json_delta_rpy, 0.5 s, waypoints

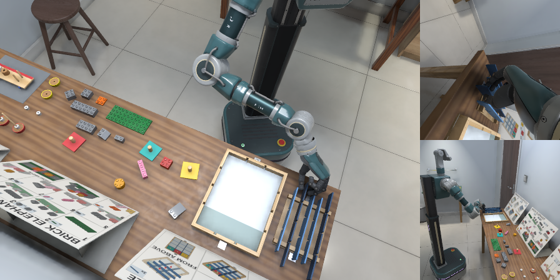R 562 -45 31, 51 -28 -81, 50 87 1, 14, tips 15 32 125, 23 61 125, 6 61 125, -10 40 66, -22 39 60. Base. Camera 816 -410 901, -46 7 -89, 9 100 3

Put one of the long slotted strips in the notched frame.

{"arm": {"position": {"x": 0.0, "y": -0.8, "z": -4.5}, "rotation": {"roll": -0.2, "pitch": 1.0, "yaw": 0.0}, "grip": 0.16, "thumb": {"thumb_x": -0.3, "thumb_y": -0.7, "thumb_z": -0.7}, "index": {"index_x": 0.1, "index_y": 0.4, "index_z": 0.0}, "middle": {"middle_x": 0.1, "middle_y": 0.9, "middle_z": 0.4}, "ring": {"ring_x": -0.1, "ring_y": 0.2, "ring_z": 0.0}, "little": {"little_x": 0.7, "little_y": 0.5, "little_z": -0.5}}, "base": {"forward": 0.0, "left": -0.3, "turn_left": 0.0}}
